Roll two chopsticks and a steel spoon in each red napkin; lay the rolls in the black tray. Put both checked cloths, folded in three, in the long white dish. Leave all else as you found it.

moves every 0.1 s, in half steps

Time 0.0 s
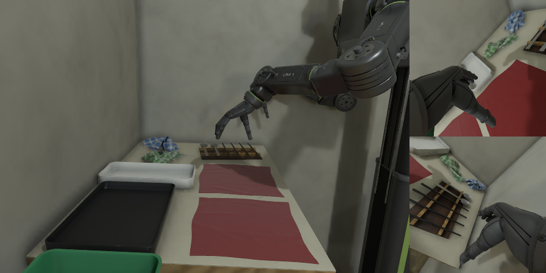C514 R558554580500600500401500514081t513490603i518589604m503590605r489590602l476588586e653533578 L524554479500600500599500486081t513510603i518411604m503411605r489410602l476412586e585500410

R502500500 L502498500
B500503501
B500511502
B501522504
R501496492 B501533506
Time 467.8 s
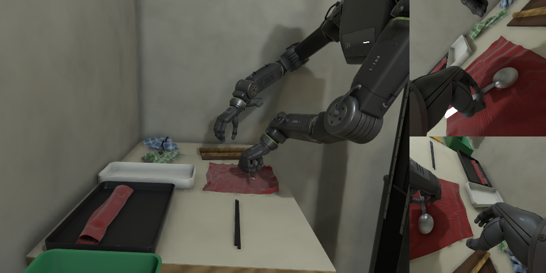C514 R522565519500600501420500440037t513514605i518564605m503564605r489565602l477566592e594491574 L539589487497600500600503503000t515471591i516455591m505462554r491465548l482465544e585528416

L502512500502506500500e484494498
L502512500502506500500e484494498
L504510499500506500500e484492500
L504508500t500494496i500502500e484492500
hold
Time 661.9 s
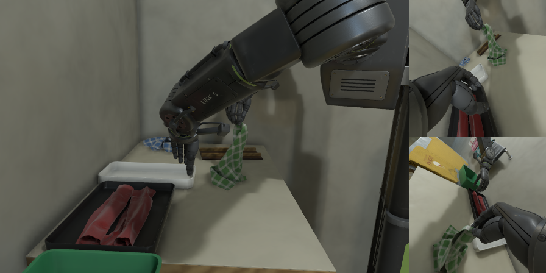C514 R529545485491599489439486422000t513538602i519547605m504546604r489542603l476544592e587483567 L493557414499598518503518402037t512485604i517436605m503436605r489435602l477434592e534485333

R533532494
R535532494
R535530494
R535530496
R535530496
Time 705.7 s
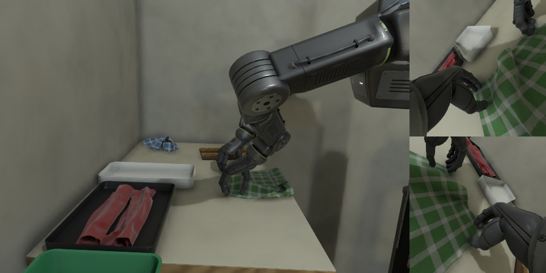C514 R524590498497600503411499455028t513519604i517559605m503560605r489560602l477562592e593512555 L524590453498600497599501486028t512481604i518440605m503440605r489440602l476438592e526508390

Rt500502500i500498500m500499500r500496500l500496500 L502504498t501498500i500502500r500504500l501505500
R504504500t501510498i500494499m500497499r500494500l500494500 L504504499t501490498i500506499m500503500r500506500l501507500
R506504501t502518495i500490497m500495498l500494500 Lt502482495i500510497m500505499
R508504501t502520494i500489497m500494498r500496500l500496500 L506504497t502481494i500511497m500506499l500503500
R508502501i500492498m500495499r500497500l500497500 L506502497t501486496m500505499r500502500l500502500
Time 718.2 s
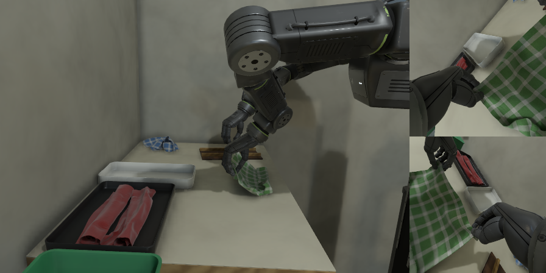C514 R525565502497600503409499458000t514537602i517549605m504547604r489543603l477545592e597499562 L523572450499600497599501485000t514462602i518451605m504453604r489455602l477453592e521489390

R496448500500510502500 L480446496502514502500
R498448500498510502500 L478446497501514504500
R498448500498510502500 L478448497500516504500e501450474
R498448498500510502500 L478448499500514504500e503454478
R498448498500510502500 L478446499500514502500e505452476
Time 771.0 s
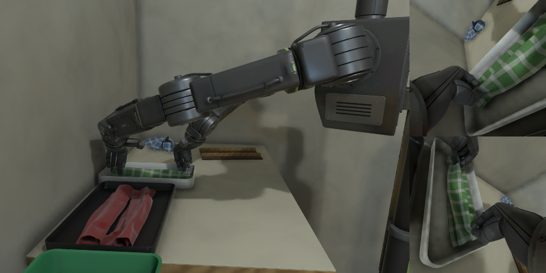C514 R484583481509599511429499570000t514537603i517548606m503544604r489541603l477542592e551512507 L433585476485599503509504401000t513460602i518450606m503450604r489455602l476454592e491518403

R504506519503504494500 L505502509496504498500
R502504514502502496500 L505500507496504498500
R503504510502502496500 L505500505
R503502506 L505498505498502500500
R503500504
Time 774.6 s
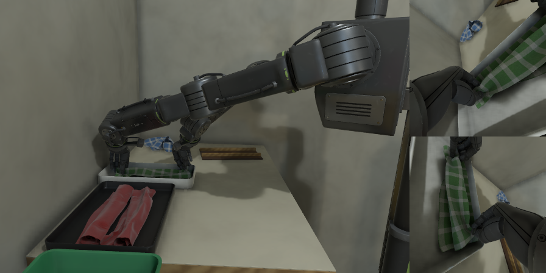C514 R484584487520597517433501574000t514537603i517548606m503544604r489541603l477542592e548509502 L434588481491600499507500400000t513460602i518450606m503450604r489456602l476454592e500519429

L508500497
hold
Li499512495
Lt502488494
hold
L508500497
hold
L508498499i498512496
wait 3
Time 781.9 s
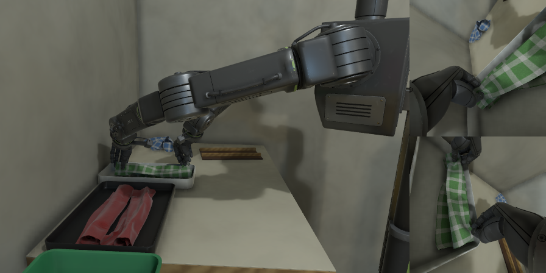C514 R484580486515598515431499572000t514537603i517548606m503544604r489541603l477542592e549506507 L433583482476597506515510402000t514463602i519453605m504454604r489458602l477457592e490516403

R504488502 L503486504503496508500
R504488502 L503486506505496507500
R503486504 L503486508505496507500
R503486504e500490502 L503488510505496507500
R503486506e500486502 L503486510503496506500
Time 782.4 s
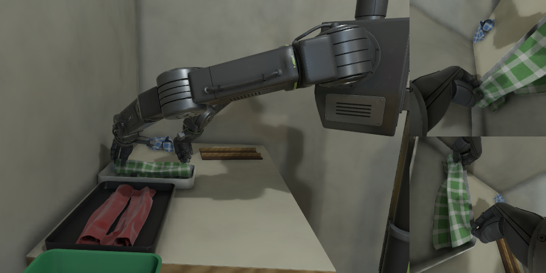C514 R484578487515598515430499572000t514537603i517548606m503544604r489541603l477542592e549504508 L433581484471595508517513402000t514463602i519453605m504454604r489458602l477457592e490514402

R503486506 L503486510503496506500
R503488506 L505488511503496506500
R503488506 L505490511
L503492506501498504500
R503492504 L503492504
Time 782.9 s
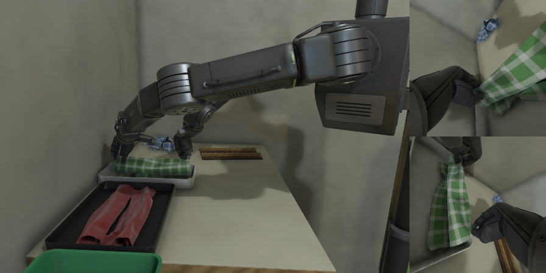C514 R484575488515598515431499572000t514537603i517548606m503544604r489541603l477542592e549502509 L433579486467594510519516403000t514463602i519453605m504454604r489458602l477457592e489512403

hold
hold
hold
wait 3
L504498502
hold
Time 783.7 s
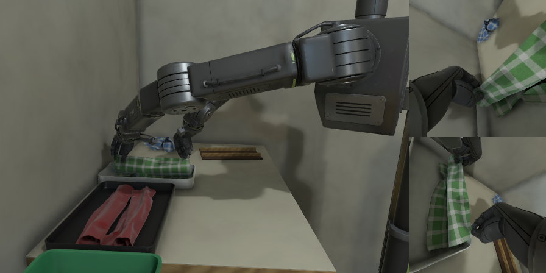C514 R484575488515598515431499572000t514537603i518548606m503544604r489541603l477542592e549501509 L432579487467594510519517403000t514463602i519453605m504454604r489458602l477457592e489512403

hold
hold
R504502500 L504500499
R504504500 L504502499
R504510499500502500500 L504506499
R502514498500502498500 L506508501
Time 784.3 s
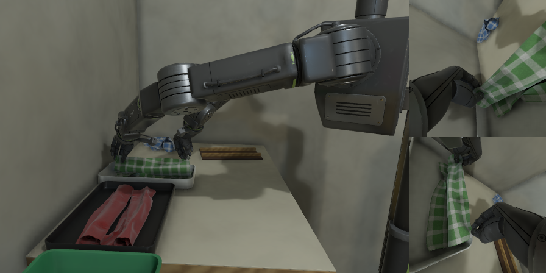C514 R484576488515598515431500572000t514537603i518548606m503544604r489541603l477542592e549502509 L432579487466594510519517403000t514463602i519453605m504454604r489458602l477457592e489513404

R502516498 L506510501498498500500
R502516498502502498500 L506512499
R502516498502502498500 L504512499
R504518499 L504512499498500500500
R504518499502502498500 L504510499
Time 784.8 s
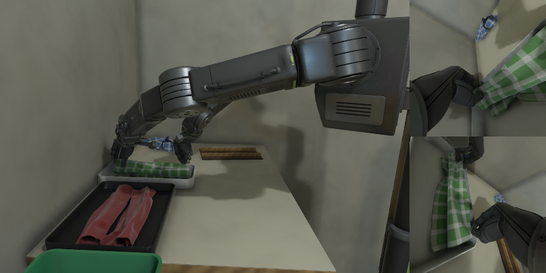C514 R484579488517597516432500573000t514537603i518548606m503544604r489541603l477542592e549505506 L432582487467594508520516403000t514463602i519453605m504454604r489458602l477457592e490514405

R504518499 L506512499498500498500
R502516498502502498500 L506512501
R502516498500502498500 L506512501498498500500
R502514498500502498500 L504508500
R504510500 L504504499498500500500
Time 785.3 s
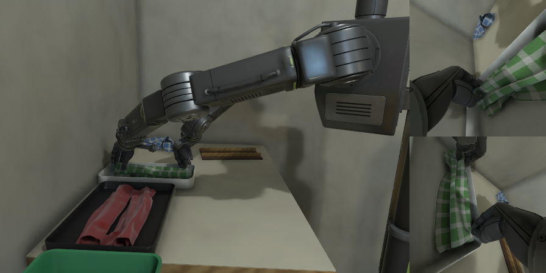C514 R484583487518597517433500574000t514537603i518548606m503544604r489541603l477542592e549508504 L432585487468594507520514403000t514463602i519453605m504454604r489458602l477457592e491517407

R504506500
hold
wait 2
Rm501497499 L504498499
R504498499t500510496i500491496m501499499r500502500l500502500 L506498497t500492497i499507497m500502499r500498500l499498500
R506498497t499498500i500499499m500505501r500507500l499507500 L507498493t499504501i499499500m499496501r500493500l499493500
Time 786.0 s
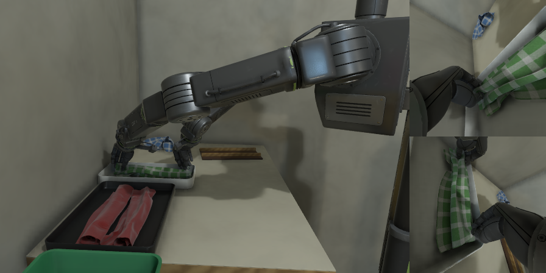C514 R484584487519597517433500574000t514537603i518548606m503544604r489542603l477543592e549509503 L432586486468595507520514403000t514463602i519453605m504454604r489458602l477456592e491517407

R506496497t499493501i500501499m500505501 L507498491t499508502i499497500m499495501r500491500l499491500
R506494497t498486502i499507499m500510501r500509500l500509500 L507498491t499516502i499491500m499489500r500488500l500488500
R504492497t499486502r500508500l500508500e495492493 L507496491t499515502i500490500m500491500r500490500
R502490498t499492501r500507500l501506500e495488493 L509492495t500509501i500493500m500494500l501493500
R500488498l500504500e493488491 L508490497t500503500i500498500
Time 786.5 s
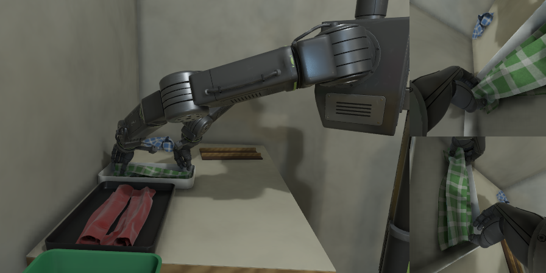C514 R485583486519597517433500574019t512523605i517555605m503555605r489553602l477554592e548507503 L433586485468595507520514403023t512479604i518443605m503443605r489444602l476443592e491516404

Ri500500501
Rt500501500 Lt500499500
R504496500 L506496499
hold
hold
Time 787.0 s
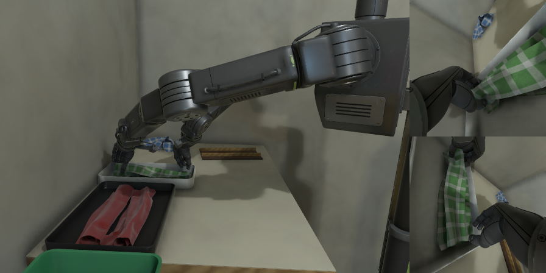C514 R485582486519597517433500574018t512524604i517555606m503555605r489555602l476556592e548506503 L433585484468595507520514403022t513478604i518443605m503443605r489443602l477441592e490516404

hold
R502488500 L504488499e497490506
R502478502498498504500 L504480499
R503464504495494505500 L506466497500498498500
R505454505493490507500e513478542 L509456493
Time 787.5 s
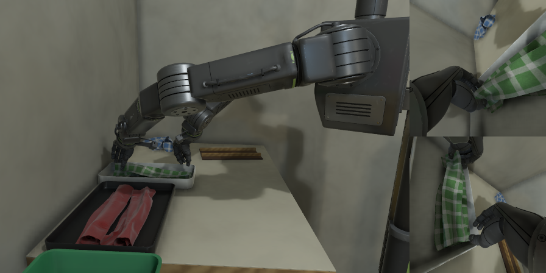C514 R484580486517597516432500573018t512524604i517555606m503555605r489555602l476556592e548504505 L433583484468595507520514403022t513478604i518443605m503443605r489443602l477441592e489513403

R505448507491486509500e516484550 L510446487500498496500
R507448505491480509500e523486557 L510442481500498496500
R507454505489478509500 L515442474501498494500
R507458505489476507500 L518444466499496492500
R509466505491476505500 L521452460499494492500
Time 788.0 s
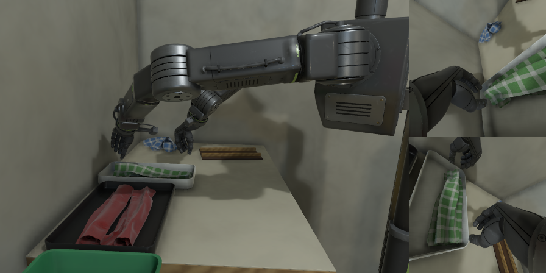C514 R485569487509599510421501562018t512524604i517555606m503555605r489555602l476556592e553500516 L435570479472596506523513404022t513478604i518443605m503443605r489443602l477441592e487504395

R509470505493474505500 L521456456499492492500
R510476503493474505500 L522462452499492490500
R510480503493474505500 L524466451499490490500
R512484503494474503500 L526472449499490490500
R512488501494474503500 L527476447499490492500
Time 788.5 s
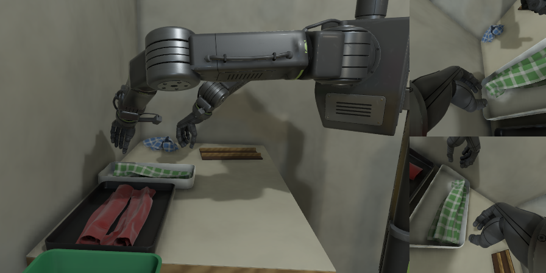C514 R486564488504600507411500546018t512524604i517555606m504555605r489555602l476556592e557496524 L439563469478598504530511405022t513478604i518443605m503443605r489443602l477441592e487498383

R512490501496474503500 L526482449499490492500
R510494501496476501500 L524484453499490492500
R510496501498482502500 L521488462499492492500
R508498501498486502500 L516492472499494494500e505490478
L510496483
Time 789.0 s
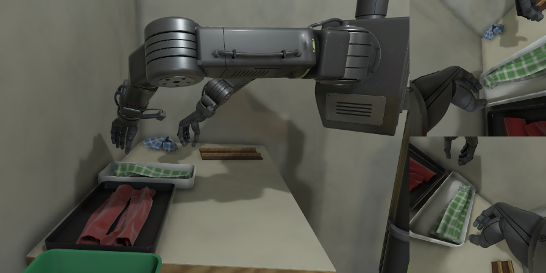C514 R488564488502600505405500532018t512524604i517555606m504555605r489555602l476556592e561495529 L443561460483599503536509407022t513478604i518443605m503443605r489443602l477441592e489496373

R504498502
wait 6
L502498500
hold
hold
hold
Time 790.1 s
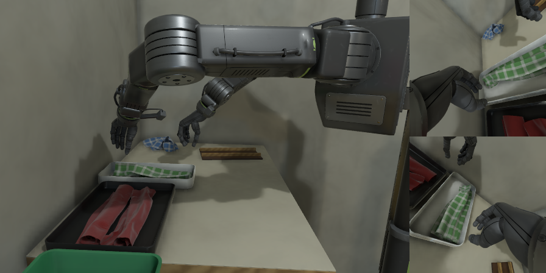C514 R488563488501600505405500531018t512524604i517555606m504555605r489555602l476556592e561495530 L443561459484599503537508407022t513478604i518443605m503443605r489443602l477441592e489495372

R503498504t500497500i500503500m500502500r500503500l500503500 L506498503500498500500t500498500i500502500m500502500r500503500l500503500
R503496508t500491500i500508500m500508500r500508500l500509500 L509496505500496500500t500495500i500504500m500505500r500505500l500505500
R504494515t500489500i500510500m500510500r500510500l500511500 L515494508500492498500
R504494519498500502500 L521492509500490498500t500499500i500499500m501500500
R505492525 L525492511500488498500t500494499i500502500m500501500
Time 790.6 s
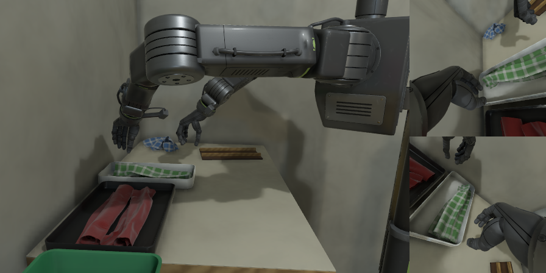C514 R488563490501600505405500531037t512515605i517564606m503564605r489564603l476567592e563495531 L445560460484599502540508409014t513474604i518447605m503447605r489447602l477446592e489495373

R505492529e514492516 L527492511500486498500t500499500i500501500m500501500
R504490535498500504500e516492518 L530492516500484496500t500495499
R503490539e520490521 L534494516500480496500t501489496i500506498m500504499
R505488545498500504500 L538494519500478496500t500502500i500501500m500501500
R504488547498498504500 L538494521500478496500
